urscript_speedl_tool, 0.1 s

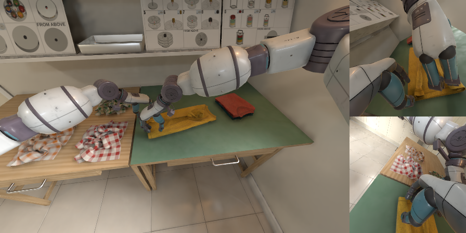R -106 479 378, 8 100 -2, -99 8 8, 41, tips 21 28 153, 30 88 154, 5 89 154. L -167 485 496, 10 99 7, -83 12 -55, 41, tips 22 -27 153, 30 -89 154, 6 -89 154. Base. Head -9 46. Camera 1321, 0 72 70, 100 0 0

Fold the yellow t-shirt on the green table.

speedl(in_tool([0.004, 0.052, 0.023, 0.12, -0.03, -0.33]), a=5) # right
rq_move(167) # right
set_thumb([0.000, 0.000, 0.000]) # right
set_index([0.000, 0.000, 0.000]) # right
set_middle([0.000, 0.000, 0.000]) # right
speedl(in_tool([-0.006, -0.004, 0.036, -0.05, 0.04, 0.27]), a=5) # left
rq_move(167) # left
set_thumb([0.000, 0.000, 0.000]) # left
set_index([0.000, 0.000, 0.000]) # left
set_middle([0.000, 0.000, 0.000]) # left
set_base([0.000, 0.000, 0.00])
set_head([0.00, 0.00])
